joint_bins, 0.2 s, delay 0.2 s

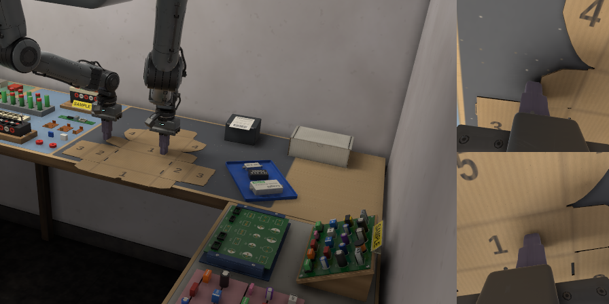R joints 9 -9 -22 55 12 -67 11, 417 -58 15, 0 0 -100, 1 -100 0, 0. L joints 3 0 -14 68 -2 -71 16, 412 165 24, 0 1 -100, 1 -100 -1, 0. Torso joints 773. Base. Camera -976 -685 736, 87 25 -42, 31 -95 9

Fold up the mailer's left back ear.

128 128 128 128 128 128 128 0 127 127 121 136 132 120 131 0 128 128 128 128
